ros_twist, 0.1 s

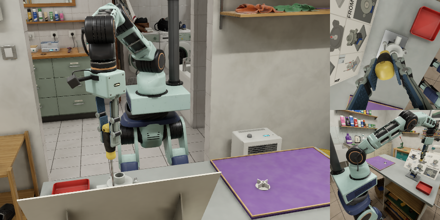R 633 -226 276, -1 0 -100, -83 -56 1, 31. Base. Camera 1452 -251 636, -92 20 -34, 22 97 -2

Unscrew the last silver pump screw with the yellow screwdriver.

twist: {linear: {x: 0.000, y: 0.000, z: 0.000}, angular: {x: 0.06, y: -0.04, z: 2.13}}
gripper: {position: 0.000}
cmd_vel: {linear: {x: 0.000, y: 0.000}, angular: {z: 0.00}}
